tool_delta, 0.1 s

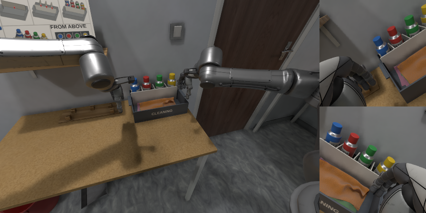R 124 357 579, -9 100 2, -27 -5 96, 72, tips 11 7 134, 25 95 136, 7 95 135, -11 95 132. L -174 345 462, 6 100 7, 27 5 -96, 73, tips 11 -7 134, 25 -96 135, 7 -96 135, -11 -96 132. Base. Head -15 38. Camera 546, 0 62 79, 100 0 0

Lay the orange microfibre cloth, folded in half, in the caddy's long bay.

R497484495501500500507t500497500i500503500m500503500r500503500 L473516493499500500507t500504499i500497500m500497500r500497500 B500500500
